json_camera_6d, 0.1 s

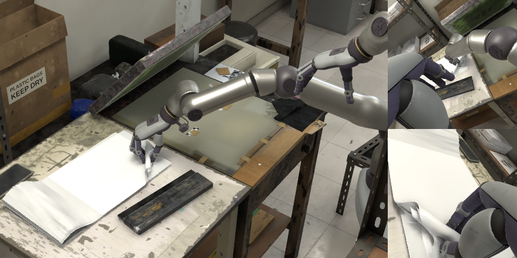R -145 90 2019, -6 82 56, -99 2 -13, 11, tips 17 37 137, 23 62 138, 6 66 138, -13 62 134. L 334 -94 1637, -4 80 60, 89 30 -34, 106, tips 17 12 136, 28 -115 137, 5 -116 138, -18 -116 134. Camera 1321, 4 -80 -60
{"right": {"position": [-0.145, 0.090, 2.019], "rotation": [0.116, 0.566, -0.816, -0.992, 0.019, -0.127], "gripper": 0.011, "thumb": [0.017, 0.037, 0.137], "index": [0.023, 0.062, 0.138], "middle": [0.006, 0.066, 0.138], "ring": [-0.013, 0.062, 0.134]}, "left": {"position": [0.334, -0.094, 1.637], "rotation": [0.454, -0.521, 0.723, 0.890, 0.299, -0.344], "gripper": 0.106, "thumb": [0.017, 0.012, 0.136], "index": [0.028, -0.115, 0.137], "middle": [0.005, -0.116, 0.138], "ring": [-0.018, -0.116, 0.134]}}

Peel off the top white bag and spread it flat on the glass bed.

{"right": {"position": [-0.145, 0.090, 2.019], "rotation": [0.116, 0.566, -0.816, -0.992, 0.019, -0.127], "gripper": 0.010, "thumb": [0.017, 0.038, 0.137], "index": [0.024, 0.061, 0.138], "middle": [0.005, 0.066, 0.138], "ring": [-0.013, 0.062, 0.133]}, "left": {"position": [0.334, -0.094, 1.637], "rotation": [0.454, -0.521, 0.723, 0.890, 0.299, -0.344], "gripper": 0.106, "thumb": [0.017, 0.012, 0.136], "index": [0.028, -0.115, 0.137], "middle": [0.006, -0.116, 0.138], "ring": [-0.018, -0.116, 0.134]}}
